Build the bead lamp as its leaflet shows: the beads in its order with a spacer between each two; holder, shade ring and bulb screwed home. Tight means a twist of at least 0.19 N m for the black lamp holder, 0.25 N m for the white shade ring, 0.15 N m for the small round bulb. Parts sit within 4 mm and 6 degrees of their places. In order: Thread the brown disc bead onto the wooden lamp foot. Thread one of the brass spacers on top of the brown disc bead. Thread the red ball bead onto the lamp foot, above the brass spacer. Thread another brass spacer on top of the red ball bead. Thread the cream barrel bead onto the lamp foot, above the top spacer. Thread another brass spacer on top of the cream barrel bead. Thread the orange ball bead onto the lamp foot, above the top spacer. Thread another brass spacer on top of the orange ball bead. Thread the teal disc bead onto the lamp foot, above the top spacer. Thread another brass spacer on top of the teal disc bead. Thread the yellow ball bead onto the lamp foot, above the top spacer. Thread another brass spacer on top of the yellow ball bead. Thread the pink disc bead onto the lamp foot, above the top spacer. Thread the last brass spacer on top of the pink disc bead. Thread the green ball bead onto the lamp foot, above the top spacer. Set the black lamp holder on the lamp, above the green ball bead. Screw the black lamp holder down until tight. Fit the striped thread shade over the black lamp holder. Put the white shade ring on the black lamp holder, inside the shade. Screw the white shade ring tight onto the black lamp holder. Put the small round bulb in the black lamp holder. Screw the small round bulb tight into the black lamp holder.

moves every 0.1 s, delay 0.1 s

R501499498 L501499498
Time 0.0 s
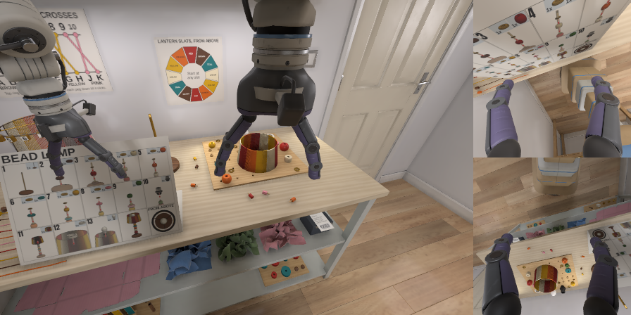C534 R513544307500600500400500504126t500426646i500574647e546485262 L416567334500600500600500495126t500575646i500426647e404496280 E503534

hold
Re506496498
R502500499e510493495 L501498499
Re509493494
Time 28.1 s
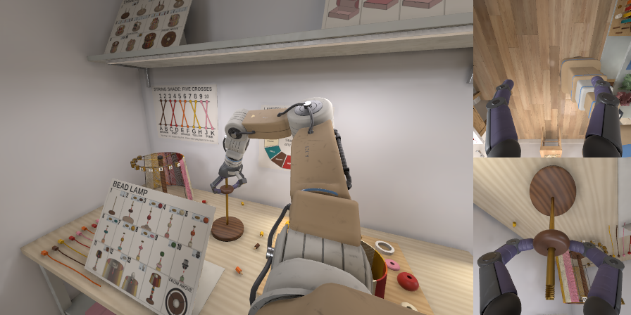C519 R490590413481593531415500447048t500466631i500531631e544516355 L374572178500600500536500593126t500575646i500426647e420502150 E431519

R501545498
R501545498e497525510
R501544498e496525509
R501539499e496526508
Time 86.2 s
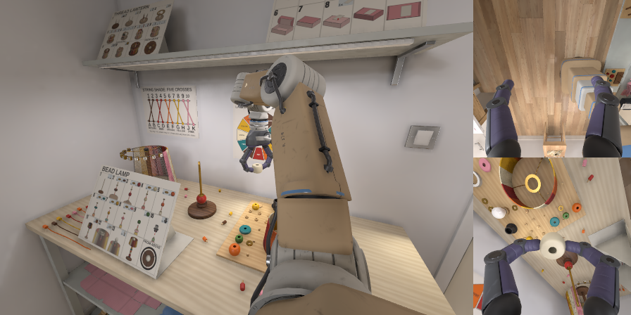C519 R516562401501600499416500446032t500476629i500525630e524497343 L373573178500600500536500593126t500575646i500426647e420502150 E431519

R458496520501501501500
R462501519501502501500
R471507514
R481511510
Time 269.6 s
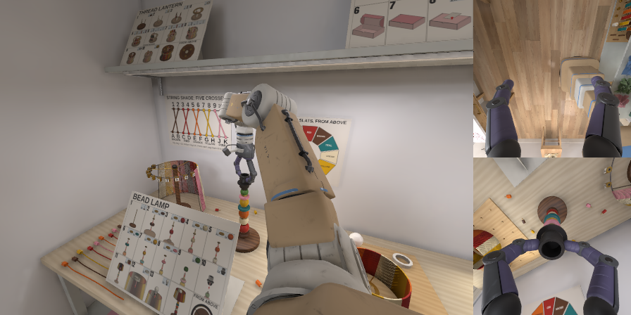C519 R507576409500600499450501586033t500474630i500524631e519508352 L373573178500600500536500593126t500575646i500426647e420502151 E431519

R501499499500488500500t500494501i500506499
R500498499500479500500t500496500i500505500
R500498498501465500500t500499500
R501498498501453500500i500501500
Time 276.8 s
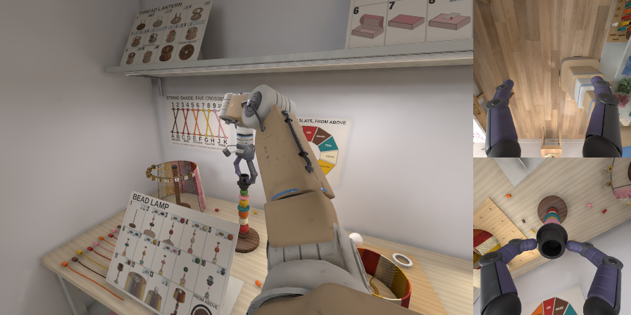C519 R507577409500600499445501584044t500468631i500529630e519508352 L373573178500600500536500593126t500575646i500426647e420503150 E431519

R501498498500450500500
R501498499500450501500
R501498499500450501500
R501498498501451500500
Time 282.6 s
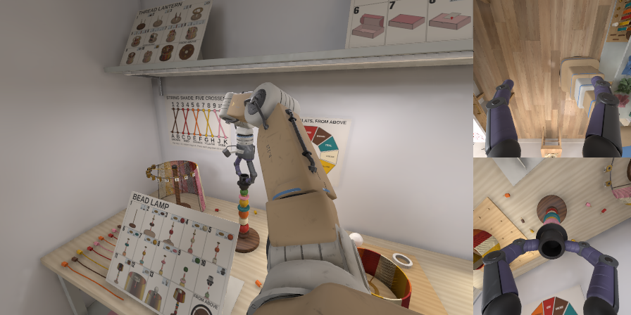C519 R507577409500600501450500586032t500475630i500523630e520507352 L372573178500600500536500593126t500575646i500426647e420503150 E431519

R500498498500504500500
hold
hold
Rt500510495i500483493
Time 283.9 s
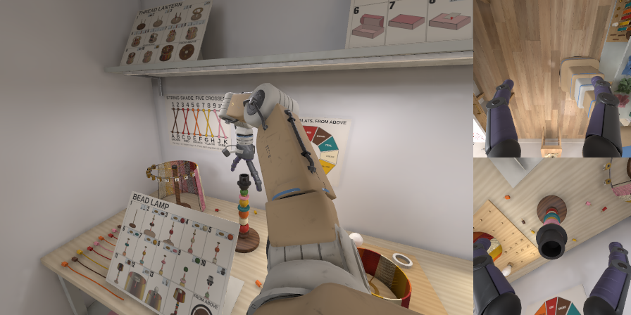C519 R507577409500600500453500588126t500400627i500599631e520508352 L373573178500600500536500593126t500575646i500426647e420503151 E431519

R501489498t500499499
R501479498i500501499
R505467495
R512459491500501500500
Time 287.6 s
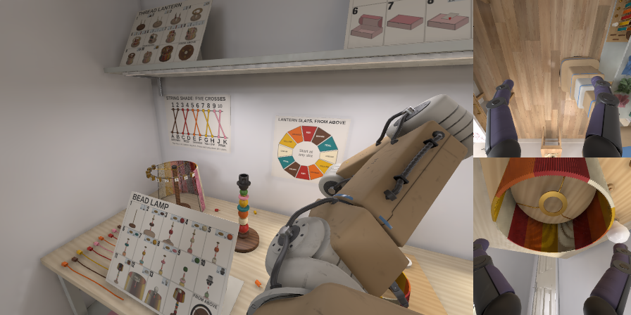C519 R600618351551586499502500600126t500399626i500602628e581514325 L372573178500600500536500593126t500575646i500426647e419503151 E431519

R500509499
R501504499
hold
hold
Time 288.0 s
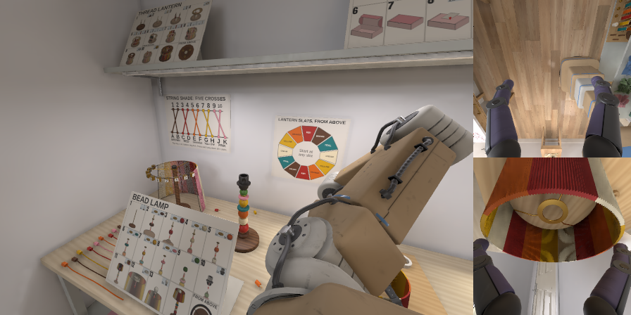C519 R600623351551586499502499600126t500399626i500602628e581518327 L372573178500600500536500593126t500575646i500426647e419503151 E431519

hold
Rt500512510i500487508
hold
Rt500512509i500487508
Rt500501501i500497502
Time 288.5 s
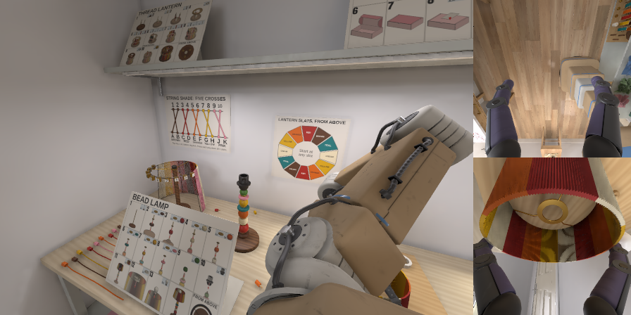C519 R600623351551586500502499600126t500407633i500594634e581518327 L372573178500600500536500593126t500575646i500426647e419503151 E431519

Rt500503502i500497502
Rt500507504i500491506
Rt500510506i500486508
hold
Ri500486507
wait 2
Rt500509505
hold
R500497499
R500492499
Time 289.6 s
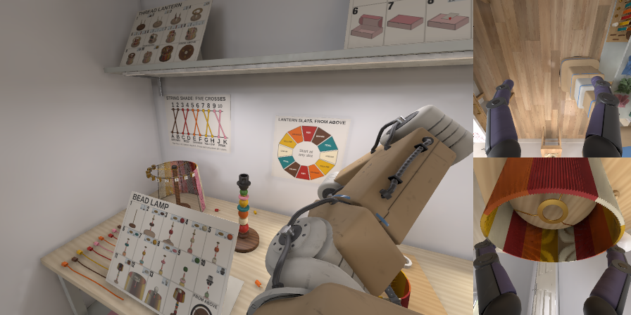C519 R600622351551586499502500600126t500409635i500591635e581518327 L372573178500600500536500593126t500575646i500426647e419503151 E431519

R500482503
R499470511
R496464521500499500500
R492464530500498500500
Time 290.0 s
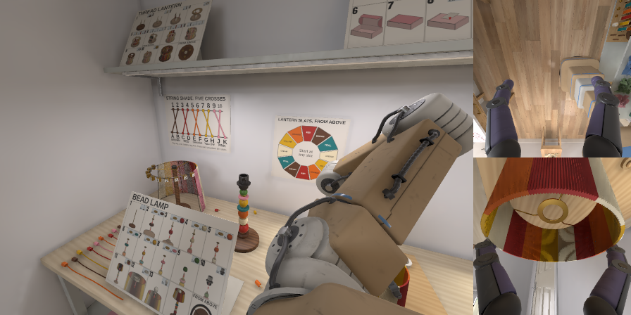C519 R599613355551586500502499600126t500409635i500591635e579513325 L372573178500600500536500593126t500575646i500426647e419503151 E431519

R489465536500497500500
R487466537500496500500e479486512
R484466536501495500500e474483513
R481467534501494500500
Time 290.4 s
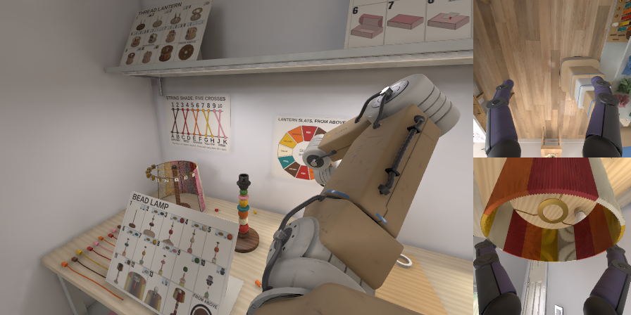C519 R595600368551586501497500600126t500409635i500591635e572506329 L372573178500600500536500593126t500575646i500426647e419503151 E431519

R478466532500492500500
R476466530500491500500
R473464528501489500500
R471465525501488500500
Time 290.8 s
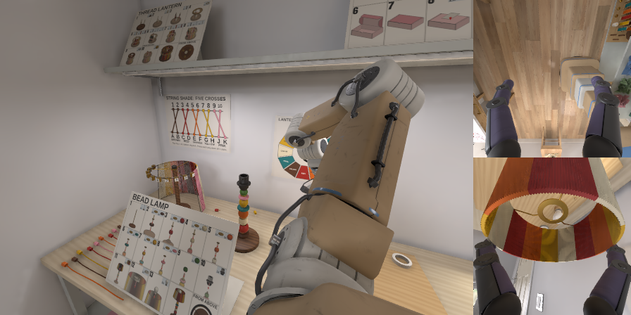C519 R585586383551586507486500599126t500409635i500591635e562500333 L372574178500600500536500593126t500575646i500426647e419503151 E431519

R469465522501486500500
R467466519501484500500
R466466517500482500500
R464465515500479500500
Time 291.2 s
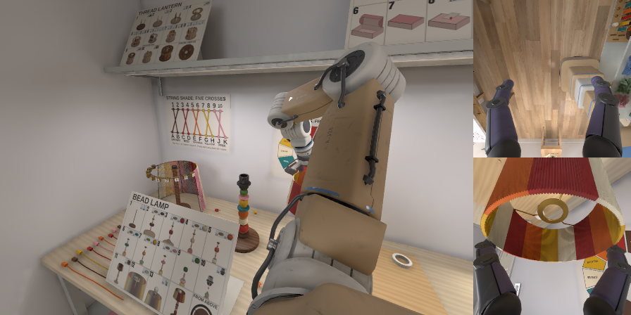C519 R569570394548586520463500593126t500409635i500591635e553494332 L372573178500600500536500593126t500575646i500426647e419503151 E431519

R463467513500477500500e493492493
R461467511501476500500e500497496
R461469510501474501500e502499497
R460470509500472501500e501499497
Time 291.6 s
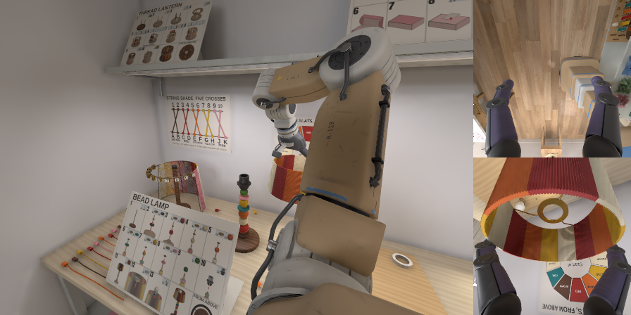C519 R552556401539585535433500574126t500409635i500591635e549491329 L372574178500600500536500593126t500575646i500426647e419503151 E431519

R459471508500471500500t500508504i500486507e499499498
R457472508500469500500e498498499
R456475508500468500500e498498499
R455477508500466501500e496499500
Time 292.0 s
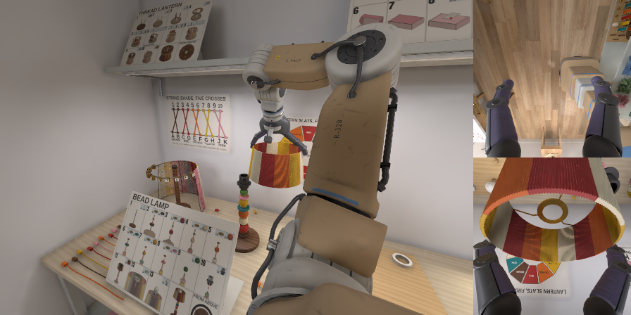C519 R535546405523586547410500544126t500409634i500591635e550490328 L372573178500600500536500593126t500575646i500426647e419503151 E431519

R455483508500467501500e496501504
R457491509501468500500e497505509
R464501508501475500500
R475511506500488501500
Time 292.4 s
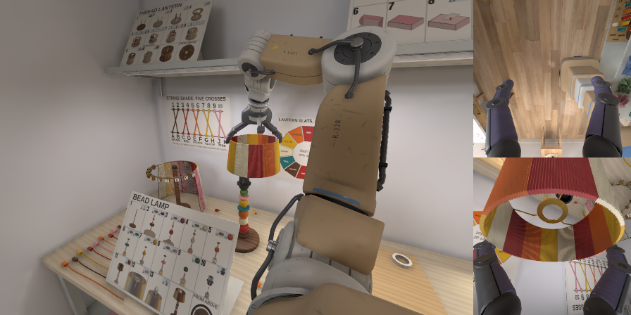C519 R513539409496585552400501491126t500409634i500591635e548490330 L372573178500600500536500593126t500575646i500426647e419502151 E431519

R486515503500497501500
R494512500
R500506498
R501501498
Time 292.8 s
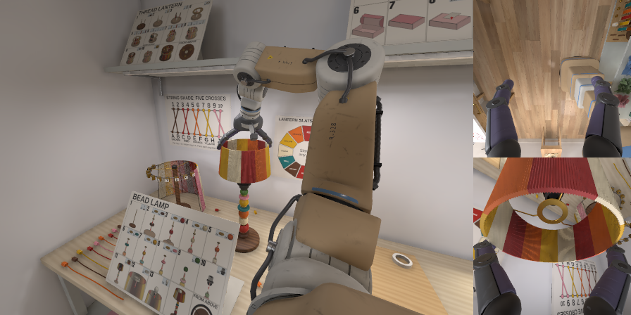C519 R507545411492586551401500484126t500409634i500591635e548493333 L372573178500600500536500593126t500575646i500426647e420503151 E431519

hold
hold
hold
R501503499
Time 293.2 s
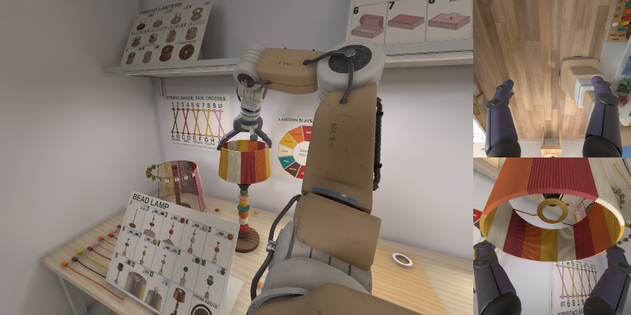C519 R507546411492585551401500485126t500409634i500591635e548493334 L372573178500600500536500593126t500575646i500426647e419503151 E431519

R501509498
R501515498
R500517499
R500513499
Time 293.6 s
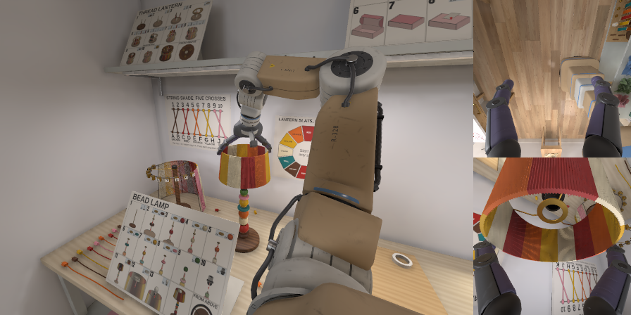C519 R507550411492586551401500485126t500409634i500591635e550495335 L372573178500600500536500593126t500575646i500426647e419503151 E431519

R501508498
hold
R501499498
hold
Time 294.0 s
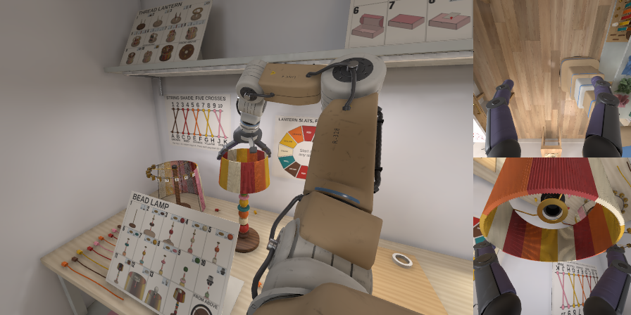C519 R507555411492585551401500485126t500409634i500591635e551497337 L372573178500600500536500593126t500575646i500426647e419503151 E431519

hold
R501499499
R501501498
R501503498
R501504498
R501504498
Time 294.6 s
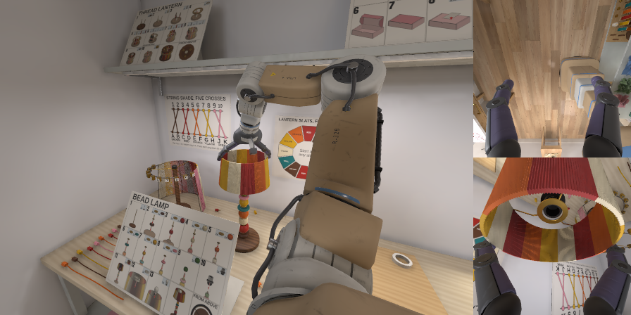C519 R507556411492585551401500485126t500409634i500591635e552498337 L372573178500600500536500593126t500575646i500426647e419503151 E431519

R500504498
R500504499
R501503499
R501503498
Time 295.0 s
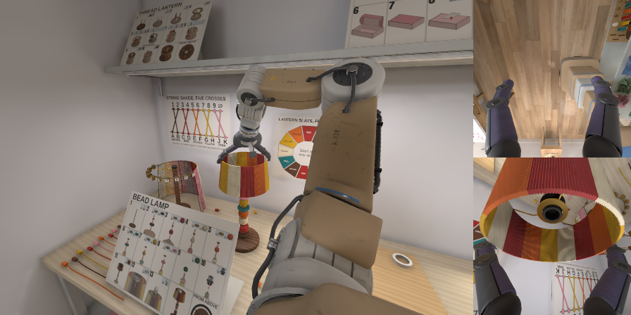C519 R507558411492585551401500485126t500409634i500591635e552499338 L372573178500600500536500593126t500575646i500426647e419503151 E431519

R501504498
R501504498
R501503499
R501503499
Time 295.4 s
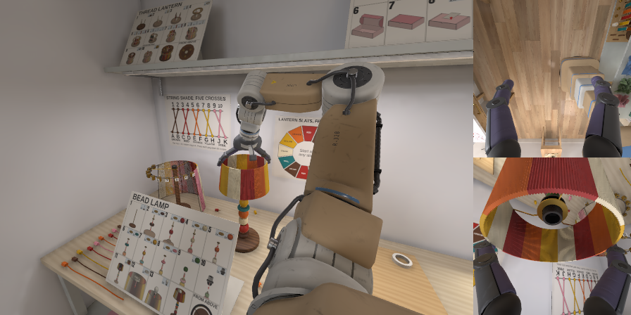C519 R507561411492586551401500485126t500409634i500591635e553500339 L372573178500600500536500593126t500575646i500426647e419503151 E431519

R500504498
R500504498
R501504498
R501503498
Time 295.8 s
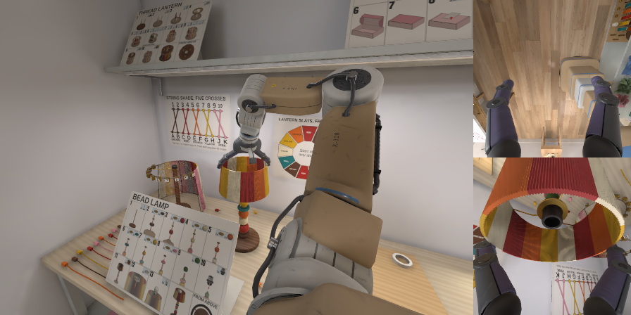C519 R507563411492585551401500485126t500409634i500591635e554501340 L372573178500600500536500593126t500575646i500426647e419503151 E431519

hold
R501498499
hold
hold
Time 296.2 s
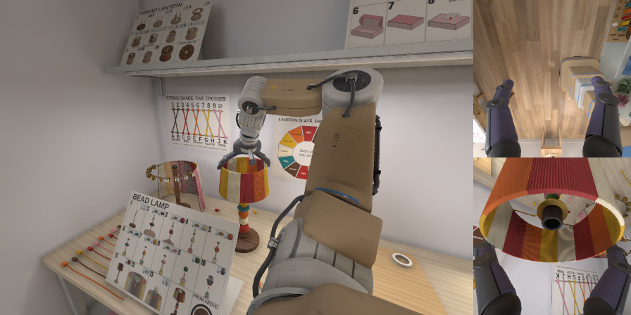C519 R507564411492585551401500485126t500409634i500591635e554502340 L372573178500600500536500593126t500575646i500426647e419503151 E431519

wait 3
Rt500505503i500493504
Rt500501500i500499500
Rt500498498i500502499
Rt500496496i500504498
Rt500493495i500510494
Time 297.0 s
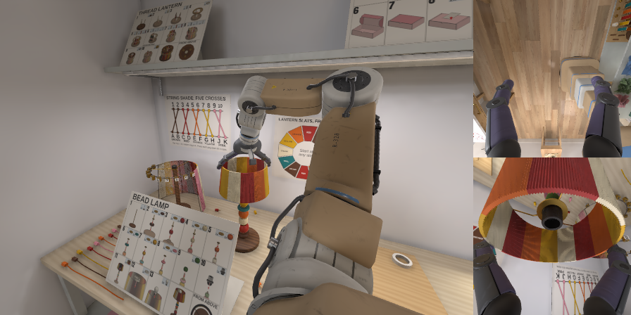C519 R507564411492586551401500485126t500407632i500593634e554502340 L372573178500600500536500593126t500575646i500426647e419503151 E431519

R501498498t500492494i500511493
Ri500507496
hold
R501494498
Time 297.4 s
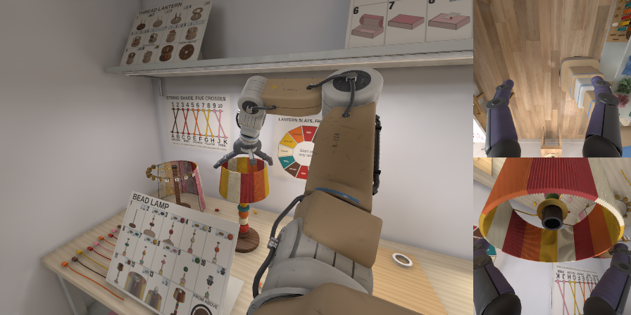C519 R507564411492586551401500485126t500399627i500603628e554502340 L372573178500600500536500593126t500575646i500426647e419503151 E431519

R501485498
R500477498i500499500
R500475498
R501480499
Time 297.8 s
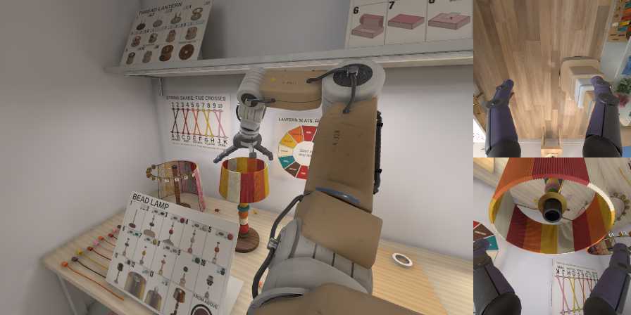C519 R507558411492585551401500485126t500399627i500602629e553499338 L372573178500600500536500593126t500575646i500426647e419503151 E431519

R501488499
hold
hold
hold
hold
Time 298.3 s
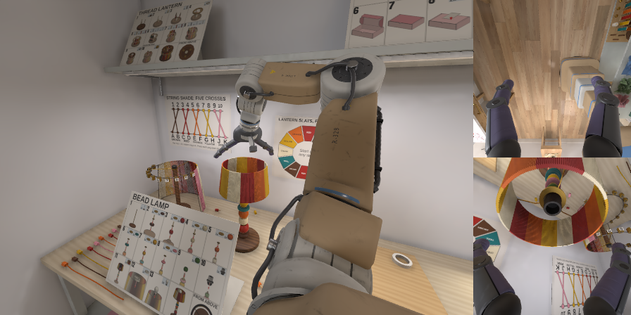C519 R507554411492586551401500485126t500399627i500601630e551497337 L372573178500600500536500593126t500575646i500426647e419503151 E431519

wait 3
B497500500
R502498498 B486501500
R503498498 B470501500
B457502500
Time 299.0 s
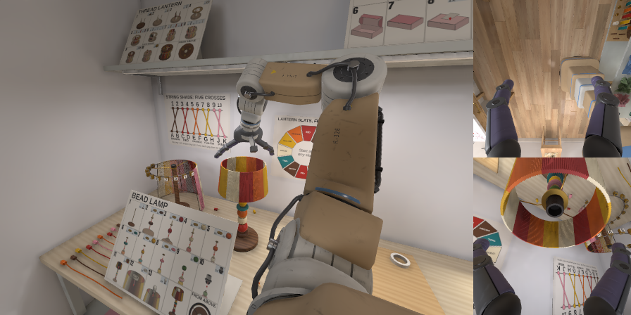C519 R508554411492586551401500485126t500399627i500601630e552497337 L373574178501600499536500593126t500575646i500426647e420502151 E431519

B451502500
B451502500
B457502500
B469501500
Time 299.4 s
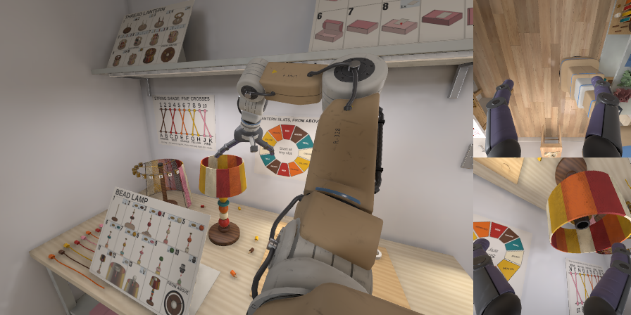C519 R507554411492585551401500485126t500399627i500601630e548497338 L372573178500600500536500593126t500575646i500426647e416502152 E431519

hold
hold
hold
hold
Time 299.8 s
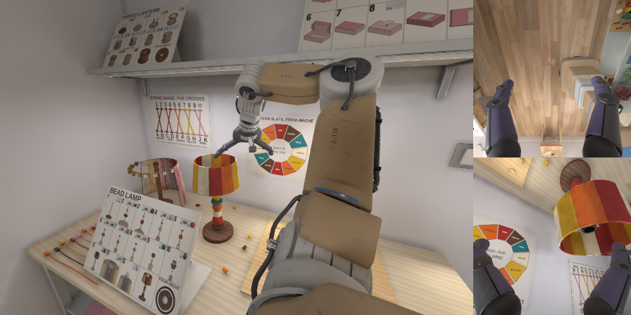C519 R506554411492586551401500485126t500399627i500601630e551497337 L372574178500600500536500593126t500575646i500426647e419503151 E431519

hold
hold
hold
hold
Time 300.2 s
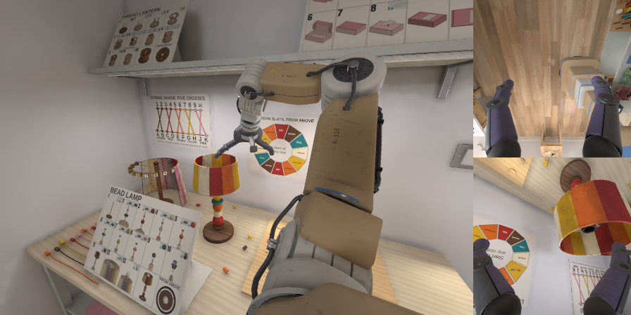C519 R507554411492585551401500485126t500399627i500601630e551497337 L372573178500600500536500593126t500575646i500426647e419502151 E431519

R508501498t500506505i500493504
R520503496500501500500t500512510i500487508
R534504495499508500500t500512510i500487508
R545504496498515500500t500511509i500488508
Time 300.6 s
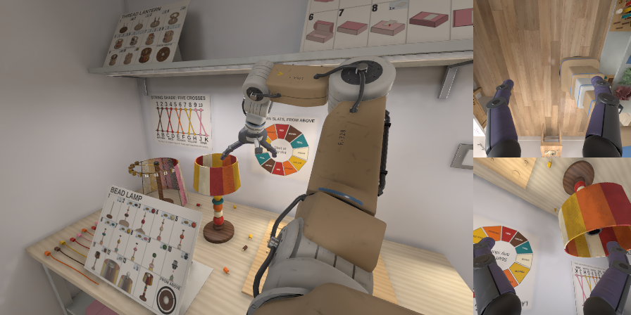C519 R513555410493586551401500487126t500407633i500592635e555498336 L373573178500600500536500593126t500575646i500426647e420503151 E431519

R549506496497519500500t500511508i500488508
R549509495497520499500t500511507i500489507
R547513494498519499500t500511506i500489506e507498492
R546517493498519500500t500510504i500489504e507499492
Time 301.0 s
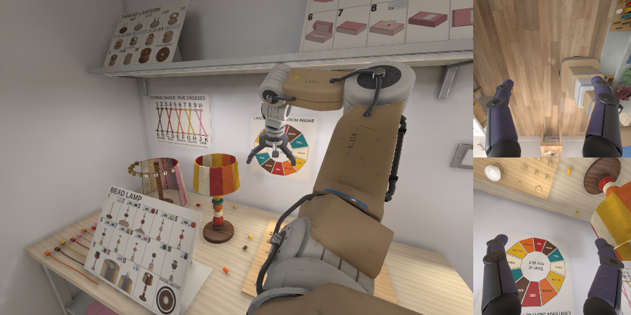C519 R534559409507588548401500514126t500420643i500579644e561500334 L372573178500600500536500593126t500575646i500426647e419503151 E431519

R545521492497519500500t500507502i500489502
R544524492497518500500t500505501i500487501
R543526492498518501500t500504500i500488500
R541528491498518501500t500507500i500488500e509506498
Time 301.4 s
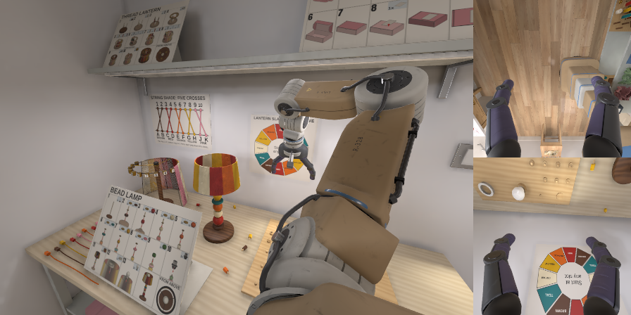C519 R553570407518590541409500541118t500430646i500564647e566502332 L372573178500600500536500593126t500575646i500426647e419503151 E431519

R540528490498517500500t500510500i500489500e506504499
R540529490498516500500t500510500i500488500e509510501
R540530490499515501500t500508500i500488500
R539530491499515501500t500507500i500490500
